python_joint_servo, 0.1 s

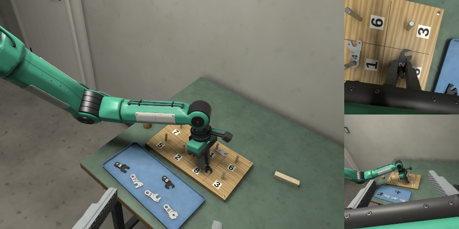R joints 44 27 -11 116 -87 78 -22, 552 -110 1341, 21 94 -26, 98 -21 3, 110. L joints 25 23 -11 78 33 -86 152, 661 348 855, 22 -15 -96, -55 -83 1, 16. Torso joints 778. Camera 565 -244 1617, -4 73 -68, 99 11 6
right.servo_j([0.767, 0.477, -0.193, 2.030, -1.525, 1.366, -0.376])
right.gripper.move(0.110)
left.servo_j([0.442, 0.405, -0.192, 1.361, 0.583, -1.508, 2.655])
left.gripper.move(0.016)
torso.move(0.778)

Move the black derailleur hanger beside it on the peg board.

right.servo_j([0.767, 0.477, -0.193, 2.029, -1.525, 1.366, -0.376])
left.servo_j([0.444, 0.406, -0.192, 1.367, 0.583, -1.515, 2.657])
left.gripper.move(0.000)
